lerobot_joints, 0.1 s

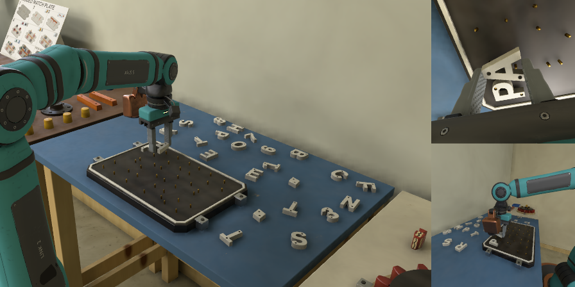R joints 3 -10 114 0 75 -71, 548 -29 56, 0 0 -100, -92 39 0, 47. Camera -517 -557 652, 85 29 -44, 34 -94 4
{"j1.pos": 3.5, "j2.pos": -9.8, "j3.pos": 114.2, "j4.pos": 0.1, "j5.pos": 75.3, "j6.pos": -70.7, "grip.pos": 42}

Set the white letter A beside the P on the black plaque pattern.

{"j1.pos": 3.6, "j2.pos": -9.6, "j3.pos": 114.6, "j4.pos": 0.1, "j5.pos": 74.7, "j6.pos": -70.8, "grip.pos": 33}
